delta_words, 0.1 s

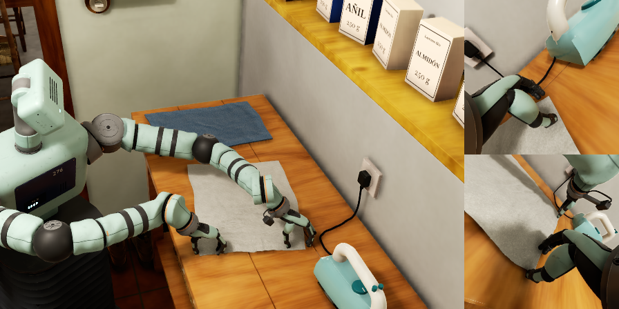R -32 1052 987, 1 100 1, 99 -1 12, 45, tips 12 11 105, 17 70 105, 4 68 105. L 224 1051 1020, 7 98 -21, -99 4 -12, 44, tips 14 -13 104, 17 -69 105, 4 -70 105. Camera 1924, 2 59 81, 100 -4 0

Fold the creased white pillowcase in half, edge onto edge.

R right 1 down 8 tipleft 1 open 1t500498500i500498500m500500500 L right 2 down 8 tipaway 0 open 3t499503501i500500500m500501500
